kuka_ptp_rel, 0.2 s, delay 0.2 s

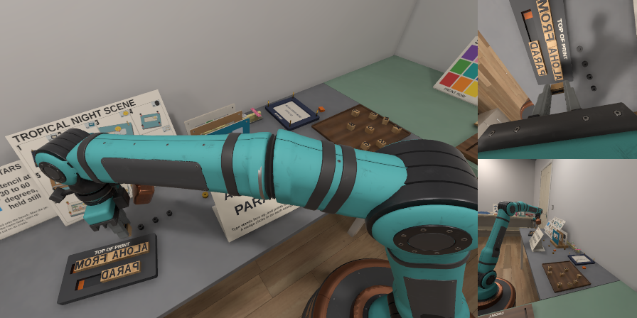R joints -40 21 77 7 87 149, 646 529 126, -14 4 -99, 93 -33 -15, 24. Base. Camera 253 432 632, 57 -37 -73, -59 -80 -6

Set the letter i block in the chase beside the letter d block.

PTP_REL {A1 -1.74, A2 2.47, A3 -0.92, A4 0.60, A5 -1.73, A6 1.92}
GRIP(0.0)
